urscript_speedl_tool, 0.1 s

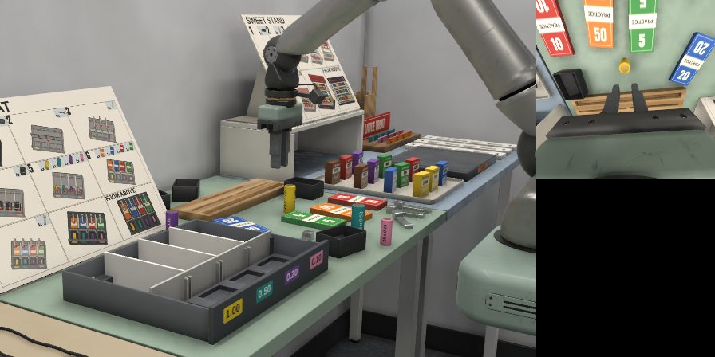R 30 308 1513, -1 100 0, -51 0 -86, 21. Base. Camera 415, 0 22 97, 100 -2 0

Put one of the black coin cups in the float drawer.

speedl(in_tool([-0.024, -0.228, 0.035, 0.00, 0.00, 0.00]), a=5)
rq_move(206)
set_base([0.000, 0.000, 0.00])
